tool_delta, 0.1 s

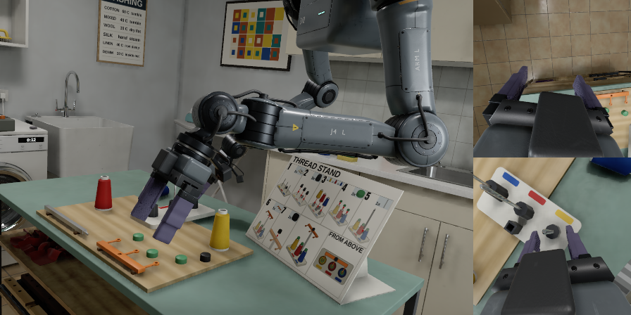R -96 398 1367, -53 85 -2, -3 1 100, 54. L -114 243 635, -40 88 -25, -54 0 84, 94. Base. Camera 1280, 2 19 98, 99 -10 0

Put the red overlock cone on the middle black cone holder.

R530498468500500500500 L500500500
